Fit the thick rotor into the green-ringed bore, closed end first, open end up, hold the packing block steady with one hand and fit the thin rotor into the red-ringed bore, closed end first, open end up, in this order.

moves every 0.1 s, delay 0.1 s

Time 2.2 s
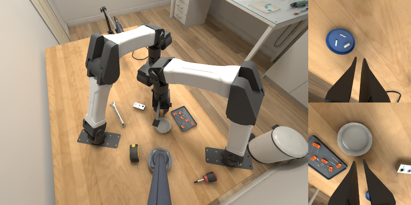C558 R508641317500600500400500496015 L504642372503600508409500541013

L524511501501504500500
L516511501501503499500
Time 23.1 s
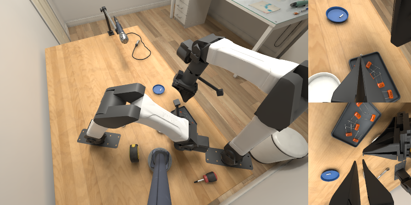C558 R535629332463591484486478404012 L533643329503559581600503494002

L512498501504504503500
L506500499502502502500
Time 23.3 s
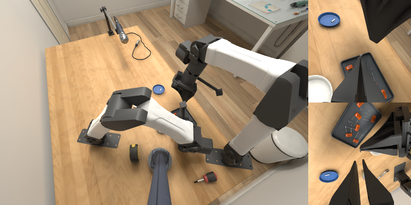C558 R534629332463591485486478403012 L536642329505557582599505491002

R500502499 L502501499
hold
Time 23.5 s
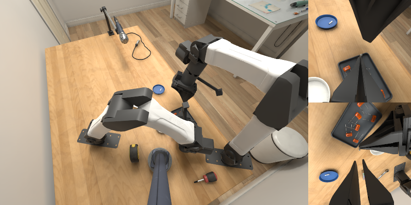C558 R534629332463591484486478403012 L536643329504556582599506491002

R500503499
R499507498499499500500
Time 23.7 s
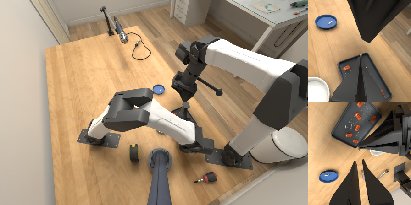C558 R534629332463591484486478403012 L536643329504557582599506491002

R497513497498499500500
R496516495497500500500
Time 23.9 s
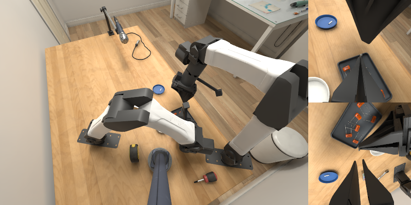C558 R534632331463591483487477404012 L536643329504557582599506491002

R495517495497500500500
R497516495
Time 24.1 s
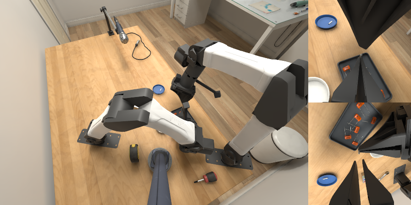C558 R533635330463591482486475404012 L536643329504557582599506491002

R498515496498500500500
R499510497
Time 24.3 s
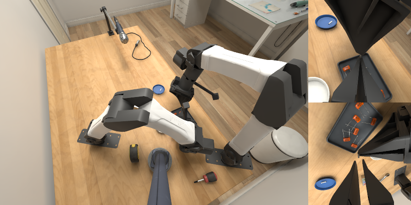C558 R533637330463591481487475404012 L536643329504557582599506491002

hold
hold
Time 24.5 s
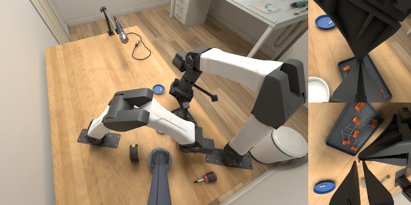C558 R533638330463591480486474404012 L536643329504557582599506491002

R499502499499500501488
hold
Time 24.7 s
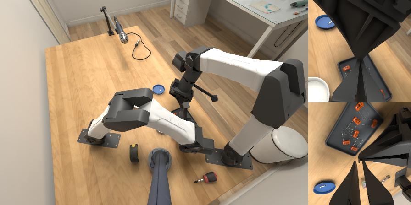C558 R533638330463591480486474405003 L536643329504557582599506491002

hold
hold
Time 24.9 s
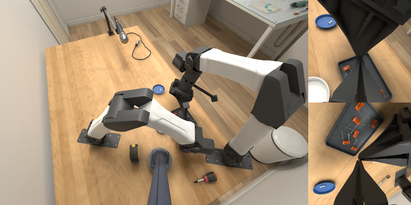C558 R533639330463591480486474404002 L536643329504557582599506491002

L501500500501500500510
hold
hold
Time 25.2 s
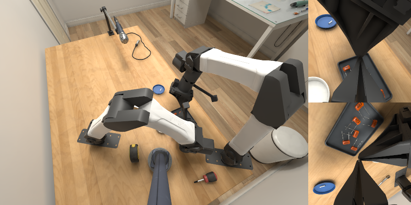C558 R533639330463591480486474404002 L536643329504557582599506491012

hold
R497500499500500500500 L499499499
R486496503501501500500 L494498494500499498500
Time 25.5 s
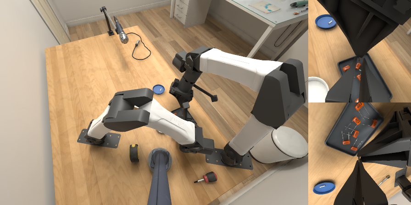C558 R533638330463591480486474404002 L536643329504557582599506491012

R473493509503502499500 L486498491499497495500
R458494514506502499500 L475498494497493489500
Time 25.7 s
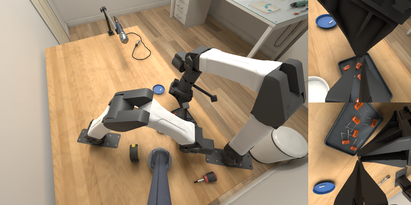C558 R530638330463591481485474404002 L535643328504557582600504492012

R449498515507502498500 L466498502496489484488
R443504512507503498500 L456500509494485480500
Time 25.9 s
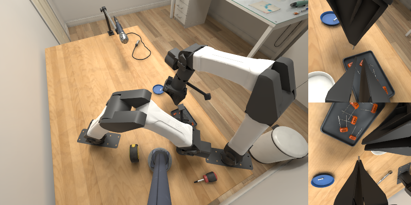C558 R518636334464592487483480403002 L527642327504558581600493500001

R440508509507503498500 L448502512493484476500
R440510509507503497500 L442504514492482475500
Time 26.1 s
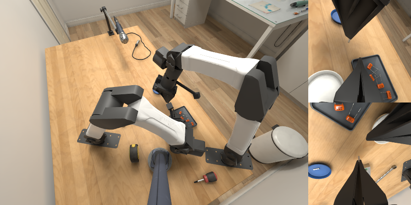C558 R506638336465593493481485403002 L517643329505561579597477512000

R441511511507503497500 L442506513492481475500
R445513510507503498500 L446508509492482476500
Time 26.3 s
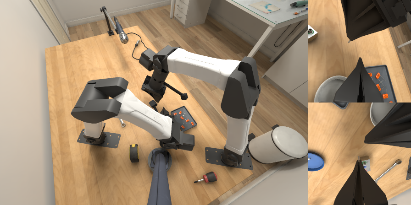C558 R494640339466594499478491403002 L506644332506564576589462525000

R450515506506502498500 L450510505493482476500
R459515505504502497500 L458512505494484479500
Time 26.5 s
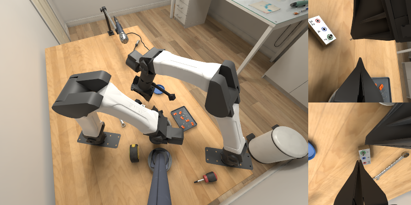C558 R484642340467594504477496403002 L496645333508567574578449538000

R467515505503502498500 L466513506494487483500
R479515503502501498500 L478513507496491488500
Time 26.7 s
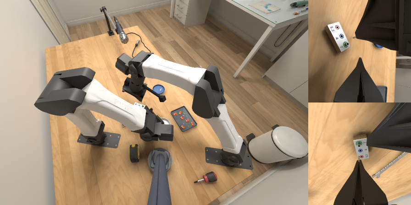C558 R477645342468594507475499403002 L489648335509568572567442547000

R488514501 L488511506497495492500
R494510500 L495508504
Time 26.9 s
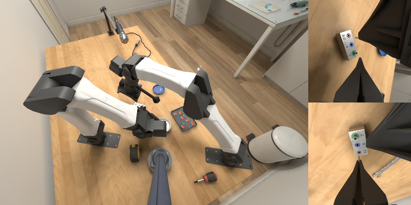C558 R474647342469595508475500403002 L486650336510569572561439550000

L498503502499499499500
hold
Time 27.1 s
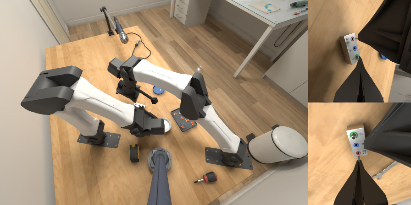C558 R474648342469595508475500403002 L486651336510569571560439551000

hold
L500506501
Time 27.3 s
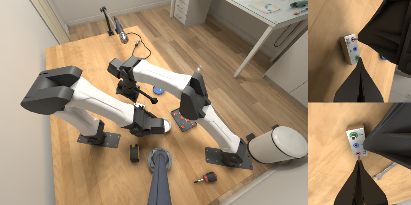C558 R474648342469595508475500403002 L486651336510569571560439551000

L500510503
L499513504
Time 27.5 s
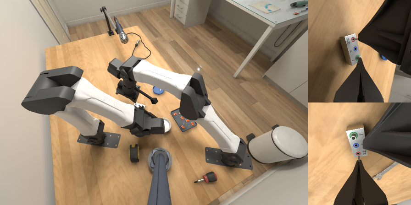C558 R474648342469595508475500403002 L486653337510569571560439551000

L498512503
L498510501499499501500
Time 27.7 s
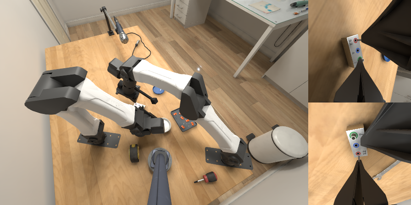C558 R474648342469595508475500403002 L485655337510569571560439551000

L498509499498500501500
L498509498496500501500
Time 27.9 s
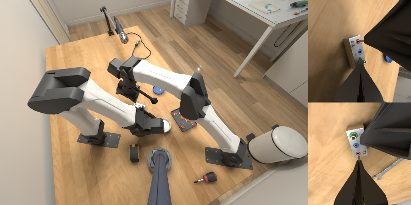C558 R474648342469595508475500403002 L485655338510569572560439551000

L497511496495500502500
L496512495
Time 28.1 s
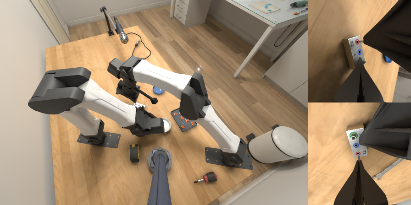C558 R474648342469595508475500403002 L486656338510569572560439551000

hold
hold
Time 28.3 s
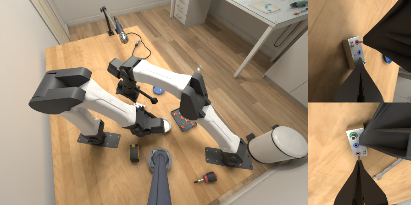C558 R474648342469595508475500403002 L485656338510569572560439551000

R500505500 L496511495494500501500
R500508501
R499510500501500499500
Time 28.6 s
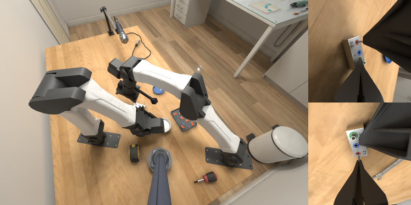C558 R474649343468595508475500403002 L485656338510569572560439551000

R500510499
R502508500
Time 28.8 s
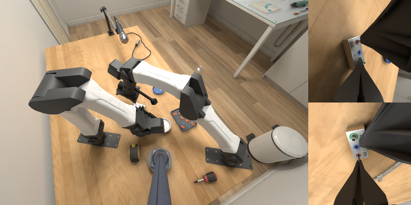C558 R474650343468594509475501403002 L485656338510569572560438551000

hold
hold
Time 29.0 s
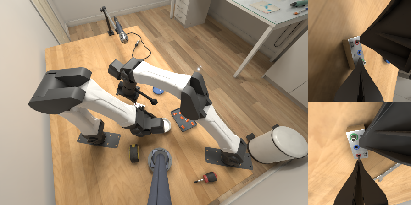C558 R474650343468594509475501403002 L485656338510569572560438551000

R505508499499500497500
R508509498498500496500
R509508496498500496500
R510508496
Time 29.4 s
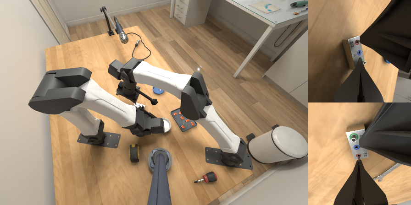C558 R474650343468594509475501403002 L485656338510569572560438551000

R510509496498500495500
R510509496
